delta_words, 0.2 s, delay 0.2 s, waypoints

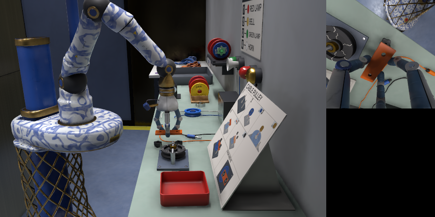R 6 429 1181, 0 100 0, 3 0 100, 40, tips 0 -33 147, 20 14 146, -23 14 145. Base. Camera 1345, -1 27 96, 100 3 0

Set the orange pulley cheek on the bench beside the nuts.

R left 1 down 9 tipaway 0 close 15t500510497i499492498m500494499 B500500500
